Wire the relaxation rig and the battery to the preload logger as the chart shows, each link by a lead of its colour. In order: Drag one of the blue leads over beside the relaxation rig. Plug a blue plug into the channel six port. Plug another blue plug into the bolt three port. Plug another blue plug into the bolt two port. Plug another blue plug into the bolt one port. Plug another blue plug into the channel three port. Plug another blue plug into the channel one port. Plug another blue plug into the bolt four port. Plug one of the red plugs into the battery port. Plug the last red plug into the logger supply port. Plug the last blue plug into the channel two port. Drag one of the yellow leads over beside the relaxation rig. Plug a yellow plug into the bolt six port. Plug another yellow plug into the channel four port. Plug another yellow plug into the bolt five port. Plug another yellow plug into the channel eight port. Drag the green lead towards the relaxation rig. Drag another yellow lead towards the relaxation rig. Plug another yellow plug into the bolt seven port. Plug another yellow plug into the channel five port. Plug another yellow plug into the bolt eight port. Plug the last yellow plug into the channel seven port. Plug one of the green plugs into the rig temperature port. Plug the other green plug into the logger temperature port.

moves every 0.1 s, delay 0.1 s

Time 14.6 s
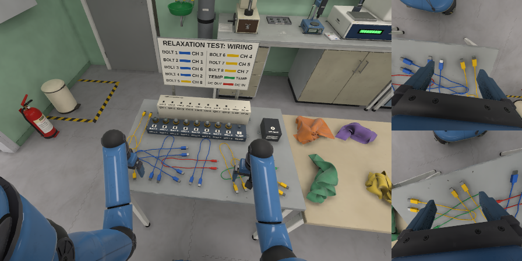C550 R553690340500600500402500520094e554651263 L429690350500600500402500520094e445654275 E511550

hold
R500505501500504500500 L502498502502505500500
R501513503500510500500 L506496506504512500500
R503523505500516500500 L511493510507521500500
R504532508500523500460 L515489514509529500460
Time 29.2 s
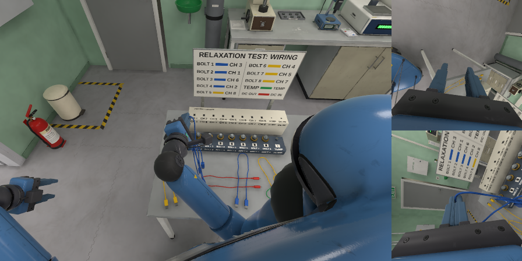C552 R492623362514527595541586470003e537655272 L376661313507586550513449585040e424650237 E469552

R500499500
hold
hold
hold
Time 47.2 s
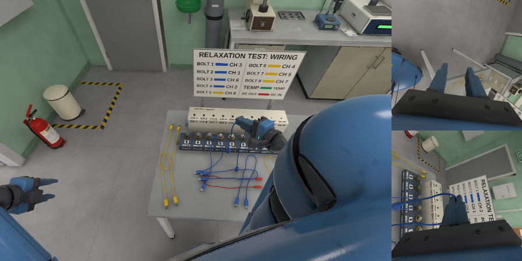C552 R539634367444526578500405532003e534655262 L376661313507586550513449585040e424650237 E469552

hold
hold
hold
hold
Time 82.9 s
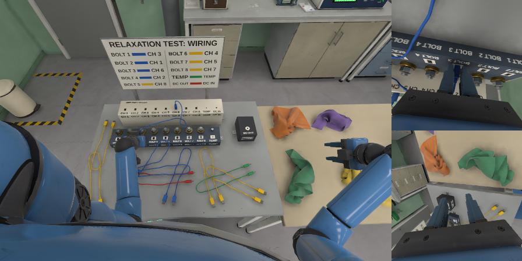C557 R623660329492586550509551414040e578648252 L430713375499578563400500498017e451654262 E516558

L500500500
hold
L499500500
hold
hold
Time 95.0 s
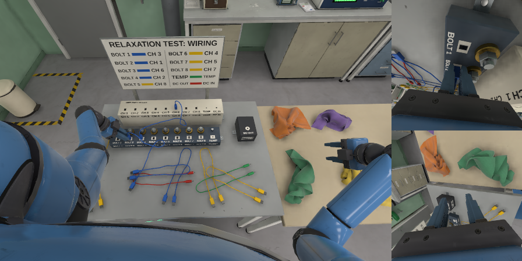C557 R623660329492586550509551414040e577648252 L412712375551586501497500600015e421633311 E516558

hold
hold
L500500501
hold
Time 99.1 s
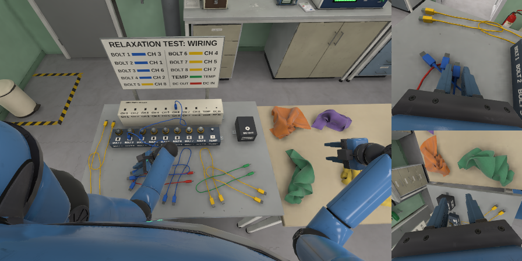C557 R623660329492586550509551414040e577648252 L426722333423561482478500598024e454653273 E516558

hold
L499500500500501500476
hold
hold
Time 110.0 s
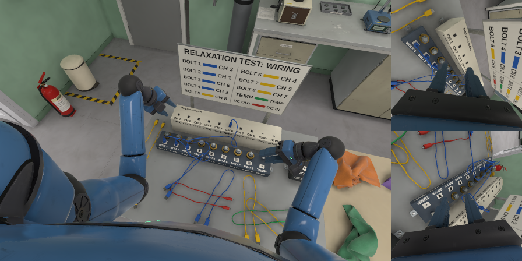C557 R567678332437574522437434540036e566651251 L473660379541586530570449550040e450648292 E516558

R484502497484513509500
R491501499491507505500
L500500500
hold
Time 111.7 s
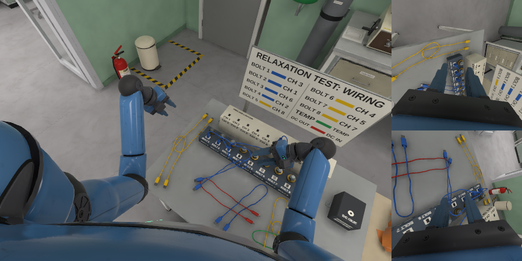C557 R561678330432571518452438562036e565651248 L473660379541586530570449550040e452648293 E516558

B495501561
B495501553
B496501541
B497501529
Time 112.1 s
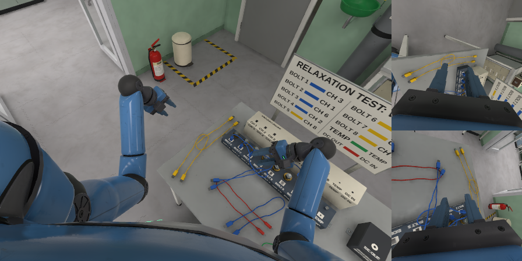C557 R561678331432571518452438562036e565651250 L473660379542586530570449550040e451648292 E516558

B499500517
hold
hold
hold
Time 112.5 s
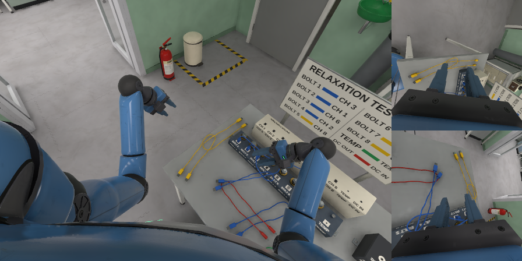C557 R561678331432571518452438562036e565651250 L473660379541586530570449550040e450648292 E516558

hold
hold
hold
E493500
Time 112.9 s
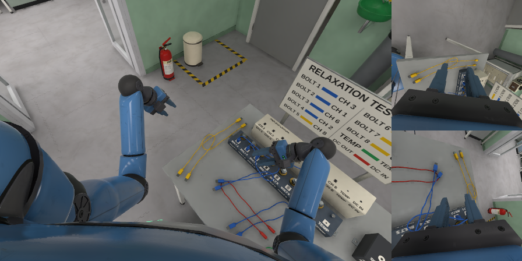C557 R561678331432571518452438562036e565651250 L473660379541586530570449550040e450648292 E516558

E471502
E438505
E408507
E392508
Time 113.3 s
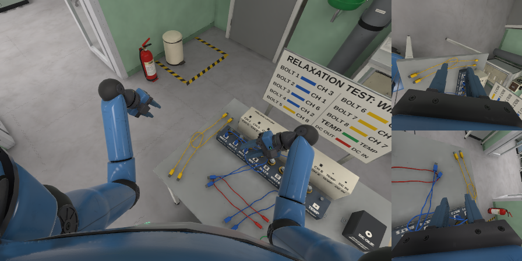C558 R545678339430571507443438553036e561651261 L450660373536586536562449560040e441648283 E506558

E395508
E417506
E450504
hold
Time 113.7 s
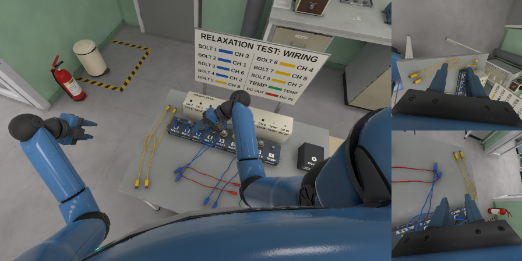C560 R497678349433571477426438525036e545651284 L397659341518586548531449580040e426648256 E482560

hold
hold
hold
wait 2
R497508491494504498500
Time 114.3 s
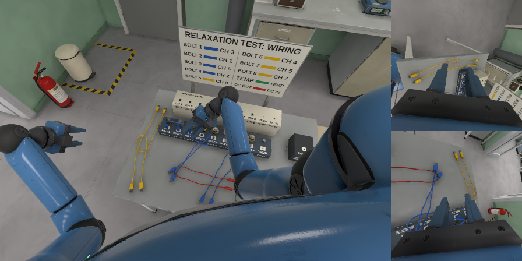C560 R491678349435571474424438521036e542650287 L392659336516586548527449582040e425647252 E479560

R493518482487509496500
R488529472480514493500
R486536467475518491500
R487541470473519491500
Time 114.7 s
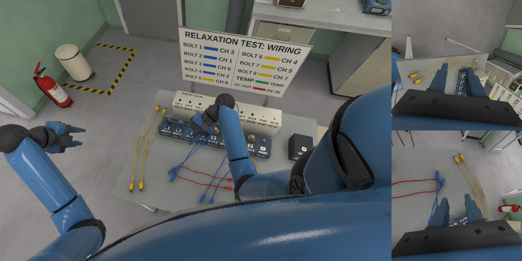C560 R488685341435570469425449542036e542652282 L392659335516586548527449582040e425648252 E479560

R489543477473518492500
R492540484475516493500
R495535491479514493500
R497526495485511494500
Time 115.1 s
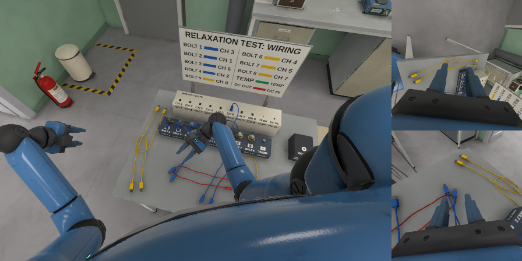C560 R483704331434563459436482575036e542652279 L392659336516586548527449582040e425648252 E479560

R498518496490508496500
R499509498495504498500
hold
hold
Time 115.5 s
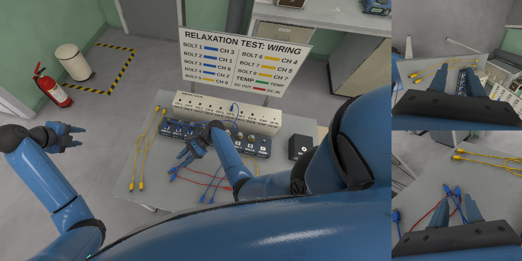C560 R482712329433560456446500584036e541652281 L392659335516586548527449582040e425648252 E479560

hold
R489505494505501493488
R478510488509501487500
R478514487506500490500
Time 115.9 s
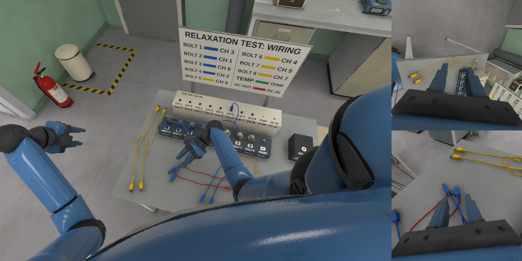C560 R480713328435564459446500584036e541652279 L392659335516586548527449582040e425647252 E479560

R483516490
R489515493
R493511496
R496505498
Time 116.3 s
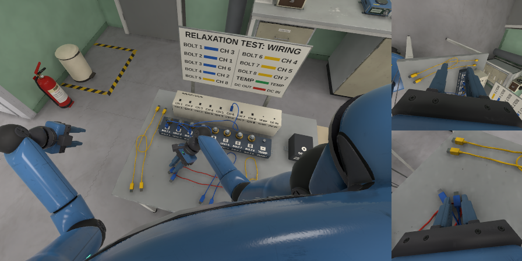C560 R473719324441572462446501584024e540652278 L392659336516586549527449582040e426648252 E479560

R499501499
hold
hold
R500501499501500500476
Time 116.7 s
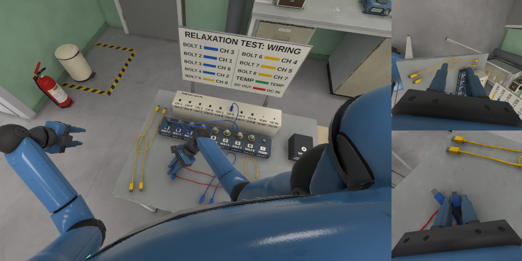C560 R471721323441571462446500584024e539652278 L392659336516586548527449582040e425647252 E479560

R499501499
hold
hold
hold
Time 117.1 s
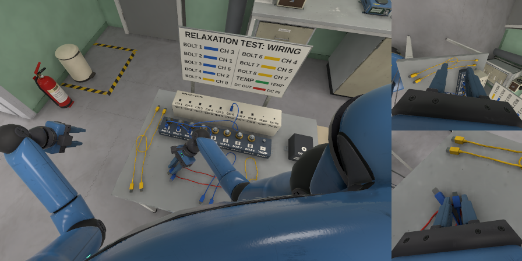C560 R471721323441572463446500584023e539652277 L392659336516586548527449582040e425648252 E479560

hold
hold
hold
R500488500
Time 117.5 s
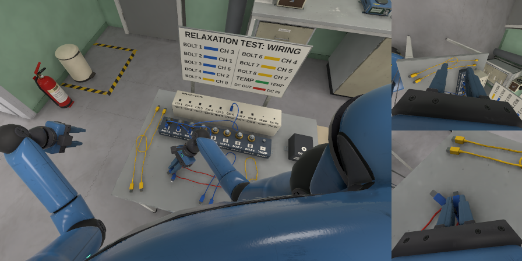C560 R471721323441572463446500584015e539652278 L392659336516586548527449582040e425648252 E479560

R500474502502499501500
R504461512508491504500
R509454522515482506500
R511454529520477508500
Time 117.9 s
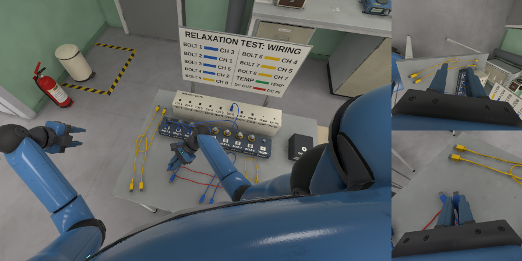C560 R472711325441572464442494581015e541652276 L392659336516586548527449582040e425647252 E479560

R512458533522475508500
R513461536523474508500
R514464536523474508500
R515466537523475508500
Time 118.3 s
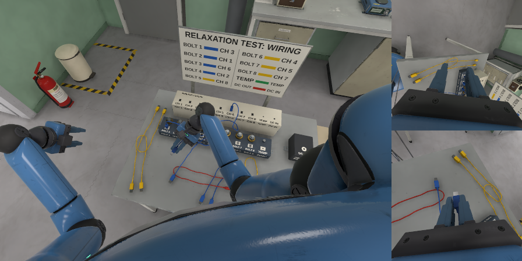C560 R477692339445577468420463548015e538651283 L392659336516586548527449582040e425647252 E479560

R516468538524475508500
R517472540525475507500
R518475542525476506500
R519477543525476505500
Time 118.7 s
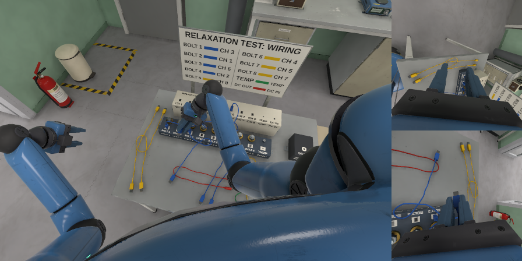C560 R485678356447581476417445498015e537648295 L392659336516586548527449582040e425648252 E479560

R520478544526476505500
R520480544526476504500
R521483543526476504500
R521491542526477503500
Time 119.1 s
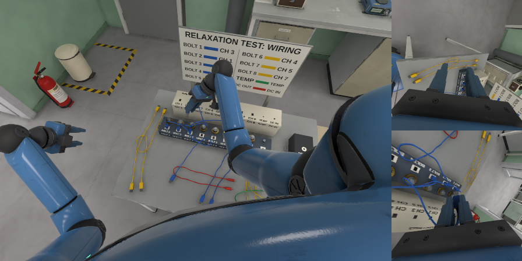C560 R493668375447584489431450448015e538643306 L392659335516586548527449582040e425648252 E479560

R521501542527477502500
R521517540528478500500
R519532536527479499500
R515539527522484498500
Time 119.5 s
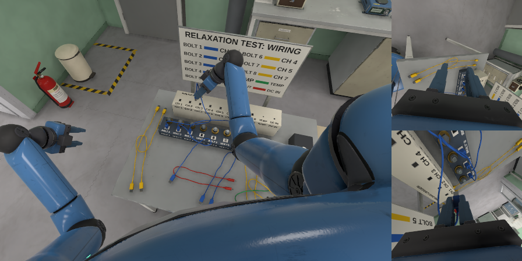C560 R503669394445584504458477412015e541639314 L392659336516586548527449582040e425647252 E479560

R510538517516489498500
R505531507509495499500
R501523501
R499513498
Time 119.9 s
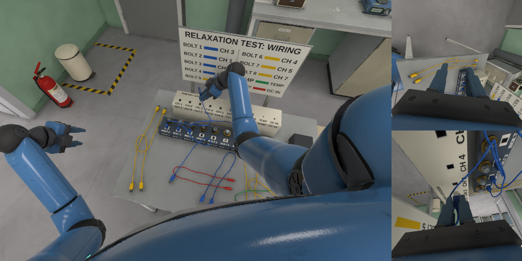C560 R508685403445583514475500403015e543639314 L392659335516586548527449582040e425648252 E479560

hold
hold
hold
R500500500499500500500
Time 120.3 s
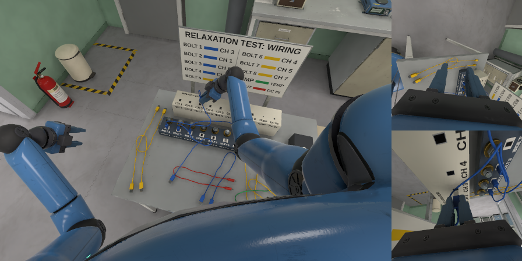C560 R508688402446583515475501403015e543639314 L392659336516586548527449582040e425647252 E479560

R499502500499499500500
R498504500499499500500
R499505500
R500505500
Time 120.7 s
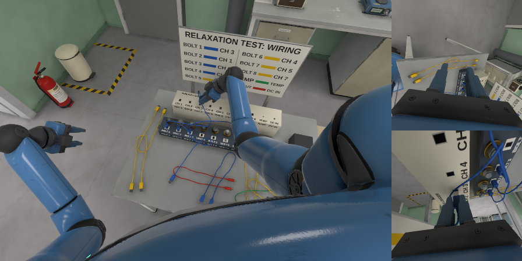C560 R507689402446583513476499403015e543638315 L392659336516586548527449582040e425648252 E479560

R500506500
R501507500500500499500
R502508500
R501510501
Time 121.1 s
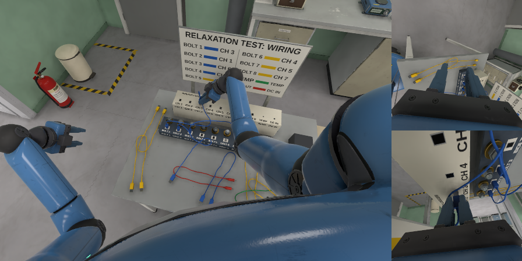C560 R507691403445582513476500403015e543638316 L392659336516586549527449582040e426648253 E479560

R501512501
R501515500
R501517500
R501519500
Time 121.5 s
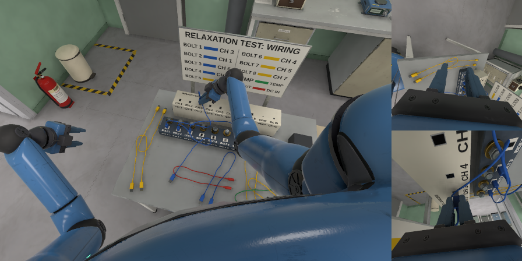C560 R507691404444581514476500403015e543638317 L392659336516586549527449582040e425648254 E479560

R501520500
R501518500
R500511501
R500508501
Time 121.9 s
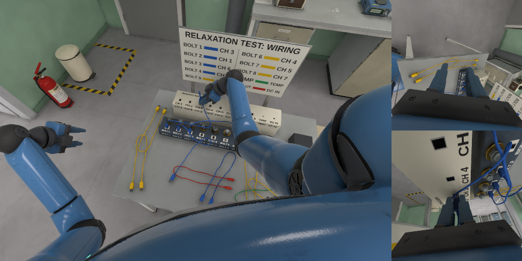C560 R507692404444582513476499403015e543638317 L392659336516586549527449582040e425648253 E479560

R500506501
R500505501
hold
hold
R501504501500500500500
